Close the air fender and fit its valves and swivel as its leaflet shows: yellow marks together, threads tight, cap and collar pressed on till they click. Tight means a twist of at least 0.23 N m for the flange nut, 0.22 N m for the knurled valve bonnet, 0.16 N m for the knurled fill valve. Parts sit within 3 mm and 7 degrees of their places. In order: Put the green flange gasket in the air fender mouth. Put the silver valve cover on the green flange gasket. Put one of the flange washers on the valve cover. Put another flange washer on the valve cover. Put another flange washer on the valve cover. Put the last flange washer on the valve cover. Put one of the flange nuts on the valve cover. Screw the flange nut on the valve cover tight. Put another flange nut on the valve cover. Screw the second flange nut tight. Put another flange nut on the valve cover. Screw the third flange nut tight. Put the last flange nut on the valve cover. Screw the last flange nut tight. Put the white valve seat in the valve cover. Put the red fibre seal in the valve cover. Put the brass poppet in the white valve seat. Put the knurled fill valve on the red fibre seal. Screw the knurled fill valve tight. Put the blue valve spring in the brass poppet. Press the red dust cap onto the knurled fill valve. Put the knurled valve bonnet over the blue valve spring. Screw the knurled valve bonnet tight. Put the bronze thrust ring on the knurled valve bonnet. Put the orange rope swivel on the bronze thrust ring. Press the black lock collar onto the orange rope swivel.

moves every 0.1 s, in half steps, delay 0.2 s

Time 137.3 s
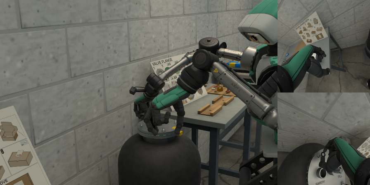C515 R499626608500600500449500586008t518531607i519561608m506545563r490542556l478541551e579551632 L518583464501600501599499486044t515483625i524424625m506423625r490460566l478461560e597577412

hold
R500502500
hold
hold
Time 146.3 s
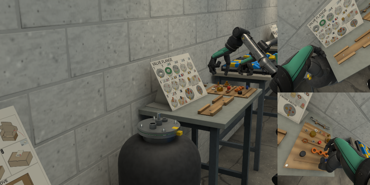C515 R665613771500600500433500575015t517526607i517568608m506544574r490540566l478539560e760544782 L598583655501600500581499442044t515483625i524424625m506423625r490460566l478461560e644577572

hold
R502500502
hold
hold
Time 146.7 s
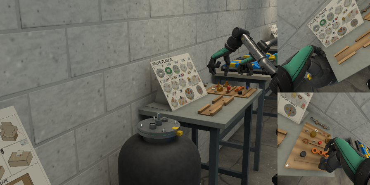C515 R665613770500600500433500575015t517526607i517568608m506544574r490540566l478539560e759544781 L597583654502600500581499442044t515483625i524424625m506423625r490460566l478461560e644577572

hold
hold
hold
R483506513
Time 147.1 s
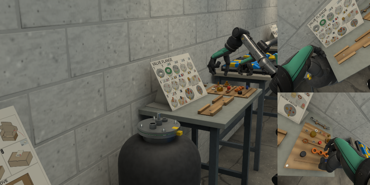C515 R665613770500600500433500575015t517526607i517568608m506544574r490540566l478539560e759544781 L597583654502600500581499442044t515483625i524424625m506423625r490460566l478461560e644577572

R464514529
R440522545
R426526557
R418530563
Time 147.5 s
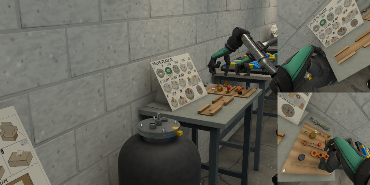C515 R660615774500600500433500575015t517526607i517568608m506544574r490540566l478539560e757544782 L597583654501600500581499442044t515483625i524424625m506423625r490460566l478461560e644577572

R415532567
R413532568
R413532568e423526478
R418528563
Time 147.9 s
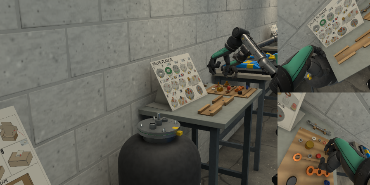C515 R643621788501600499433501575015t517526607i517568608m506544574r490540566l478539560e743549781 L597583654501600500581499442044t515483625i524424625m506423625r490460566l478461560e644577572

R430524553503500505500
R452518537
R471510525
R483504513
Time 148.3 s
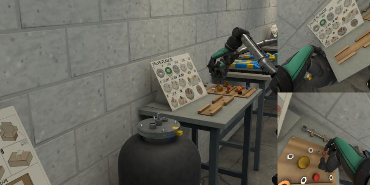C515 R628627800500600500433501574015t517526607i517568608m506544574r490540566l478539560e728555776 L597583654502600500581499442044t515483625i524424625m506423625r490460566l478461560e644577571

R491502506
R495502503
hold
R500500502
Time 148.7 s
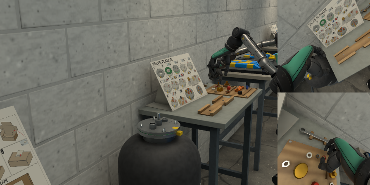C515 R625628803500600500433500575015t517526607i517568608m506544574r490540566l478539560e723558774 L597583654502600500581499442044t515483625i524424625m506423625r490460566l478461560e644577571

hold
hold
hold
R500518500500492500500
R500538500500484500500
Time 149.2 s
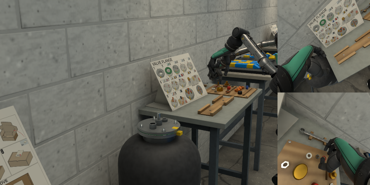C515 R624628803499600500433499574015t517526607i517568608m506544574r490540566l478539560e723558774 L597583654502600500581499442044t515483625i524424625m506423625r490460566l478461560e644577571

R502552500500484500500
R502552502500490500500
R500542500500494500500
R500528500
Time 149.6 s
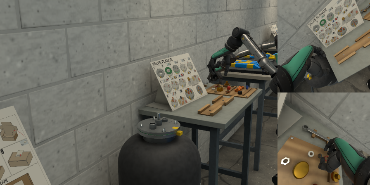C515 R624635803500600500427500569015t517526607i517568608m506544574r490540566l478539560e723562774 L597583654502600500581499442044t515483625i524424625m506423625r490460566l478461560e644577571

R500512500
hold
hold
Rt500505500i500495500
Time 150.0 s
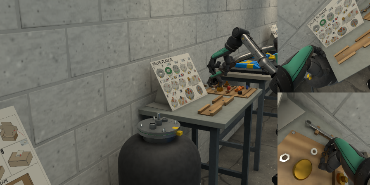C515 R624641803500600500426500567015t517526607i517568608m506544574r490540566l478539560e722565773 L597583654502600500581499442044t515483625i524424625m506423625r490460566l478461560e644577571

hold
hold
Ri501495500
Ri501495500
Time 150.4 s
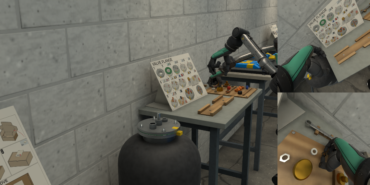C515 R624641803500600500426499567009t517530607i518564608m506544574r490540566l478539560e722565773 L597583654502600500581499442044t515483625i524424625m506423625r490460566l478461560e644577571

Rt501502499
Rt501499499i500500499
Rt501502498i500498498m500500499r500500499l500500499
Rt500504498i500496498m500500497r500500497l501500497
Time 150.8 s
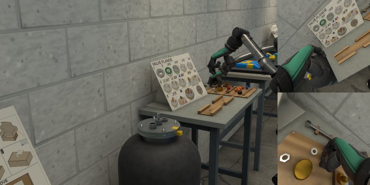C515 R624641803500600500426500567006t517531607i518560608m506544574r490540566l478539560e722565773 L597583654502600500581499442044t515483625i524424625m506423625r490460566l478461560e644577571

Rt500505498
Rt500505498i501494498m500500497r500500497
Rm500500497r500500497l501501498
R500494500m500500497l501500498
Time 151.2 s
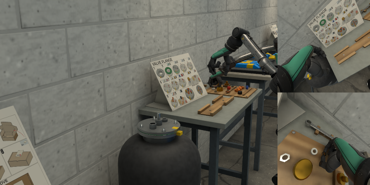C515 R624641803500600500426500567005t518532606i518560607m506544571r490540563l479539557e722565773 L597583654502600500581499442044t515483625i524424625m506423625r490460566l478461560e644577571

R500484500t500505498m500500497r500500497l500500498
R500466500m500500497r500500497l500500498
R502450498
R513438488500498500500i501493497m500500497r500501497l500501498
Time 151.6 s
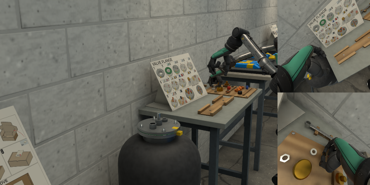C515 R624639803500600500426500567005t518532606i518560607m506544568r490540560l479539555e723564774 L597583654502600500581499442044t515483625i524424625m506423625r490460566l478461560e644577571

R531436467500492500500
R551444449500488500500
R566458436498486498500m500501498r499501499l500501499
R573468429498484498500
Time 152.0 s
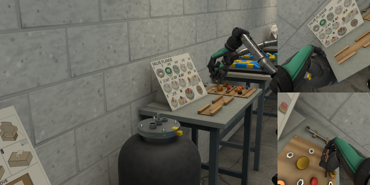C515 R628627799499600501424499564005t517532606i518560608m506544564r490541557l479540552e728558776 L597583654502600500581499442044t515483625i524424625m506423625r490460566l478461560e644577572

R574472425498484500500e574466517
R574472425498484500500r500502499l500501499e571470512
R574472427498484498500
R571474429498484498500
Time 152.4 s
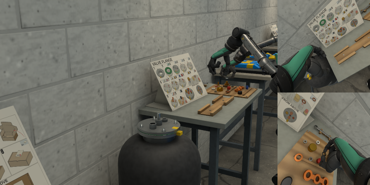C515 R643620784499600501417499556005t517532606i518560608m506545563r490542556l478541551e744550781 L597583654502600500581499442044t515483625i524424625m506423625r490460566l478461560e644577572

R567474432498484498500
R559478440498486498500
R546482454498490498500
R528490471498494498500
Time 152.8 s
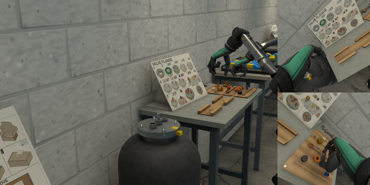C515 R657615769499600501411499546005t517532606i518560608m506545563r490543556l478542551e757547782 L597583654502600500581499442044t515483625i524424625m506423625r490460566l478461560e644577572

hold
R503498496
R500500500
hold
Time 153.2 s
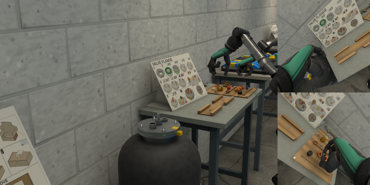C515 R662613764500600500410500543005t517532606i518560608m506545563r490543556l478542551e763546782 L597583654502600500581499442044t515483625i524424625m506423625r490460566l478461560e644577572

R500500500 B500501500
B500505502
B501510504
B502516507
B502522509
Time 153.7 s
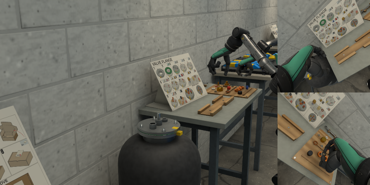C515 R661613764500600500410500543005t517532606i518560608m506545563r490543556l478542551e762546782 L597583654501600500581499442044t515483625i524424625m506423625r490460566l478461560e643577571

B502527511
B502532512
B503537514
B503542517
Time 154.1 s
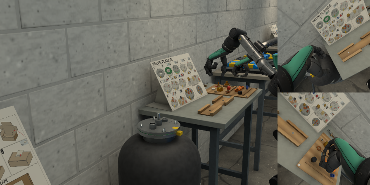C515 R652613757500600500409500541005t517532606i518560608m506545563r490543556l478542551e753546777 L591583645501600500583499444044t515483625i524424625m506423625r490460566l478461560e639577563

B504546519
B504550520
B504554521
B503557523
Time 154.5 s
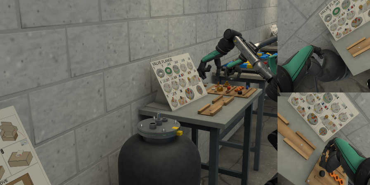C515 R635613742500600500407500536005t517532606i518560608m506545563r490543556l478542551e735546767 L579583628501600500585499448044t515483625i524424625m506423625r490460566l478461560e631577548

B504560524
B504562525
B504565526
B504566526
